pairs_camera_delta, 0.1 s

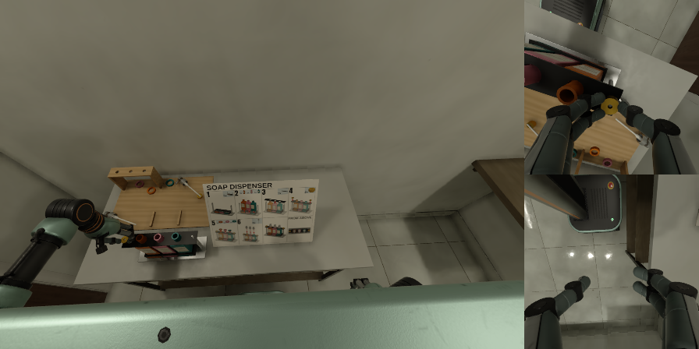R 299 391 614, 0 56 83, -5 -83 56, 59, tips 0 -39 145, 12 38 146, -12 38 146. L -489 228 715, 0 56 83, -93 30 -21, 16, tips 0 17 145, 12 -17 147, -12 -16 146. Base. Camera 1685, 0 -56 -83

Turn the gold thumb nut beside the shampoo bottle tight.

R: position x=+0 y=+0 z=+0 rotation rx=-0.1 ry=+0.0 rz=+0.0 grip=+1 thumb thumb_x=+0 thumb_y=+0 thumb_z=+0 index index_x=+0 index_y=+1 index_z=+0 middle middle_x=+0 middle_y=+1 middle_z=+0 | L: position x=+0 y=-2 z=+0 rotation rx=+0.0 ry=+15.9 rz=+23.2 grip=-15 thumb thumb_x=+0 thumb_y=-11 thumb_z=-5 index index_x=+0 index_y=+10 index_z=-3 middle middle_x=+0 middle_y=+6 middle_z=-2 | base forward=+0 left=+0 turn_left=+0.0
